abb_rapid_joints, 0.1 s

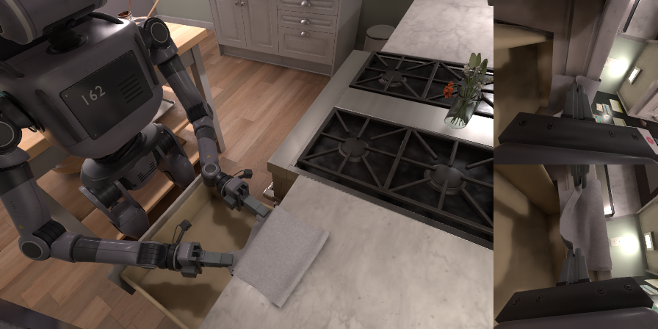R joints 13 24 -36 83 -137 -4 -105, 561 -133 849, 87 47 -10, 9 4 100, 2. L joints 20 2 -48 76 -67 -38 -3, 576 24 874, 99 -13 -10, 10 1 100, 2. Torso joints 419. Camera 833 -293 1537, -45 50 -74, 83 55 -13
T_ROB_R: MoveAbsJ [13.3,24.1,-36.4,82.7,-137.3,-3.9,-104.7], vmax, fine, tool0;
T_ROB_R: g_MoveTo 2.1;
T_ROB_L: MoveAbsJ [19.7,2.5,-47.5,76.2,-67.4,-37.5,-2.8], vmax, fine, tool0;
T_ROB_L: g_MoveTo 1.9;
Set_torso [419.2];

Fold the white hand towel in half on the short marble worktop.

T_ROB_R: MoveAbsJ [7.7,22.5,-28.2,92.5,-138.8,5.1,-107.2], vmax, fine, tool0;
T_ROB_R: g_MoveTo 0.2;
T_ROB_L: MoveAbsJ [17.9,4.1,-47.1,84.2,-61.0,-39.8,-11.4], vmax, fine, tool0;
T_ROB_L: g_MoveTo 0.4;
